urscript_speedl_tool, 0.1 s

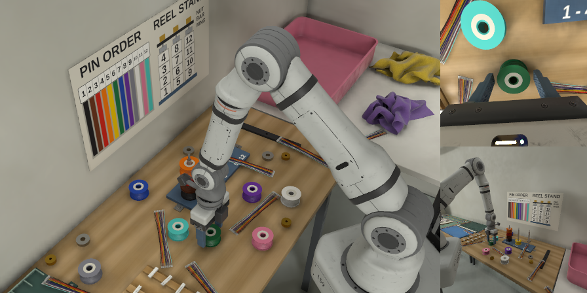R -12 1088 884, 0 100 0, 55 0 84, 70. Base. Camera 1896, 1 66 75, 100 -1 0

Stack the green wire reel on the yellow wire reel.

speedl(in_tool([0.000, 0.000, 0.000, 0.00, 0.00, 0.00]), a=5)
rq_move(137)
set_base([0.000, 0.000, 0.00])
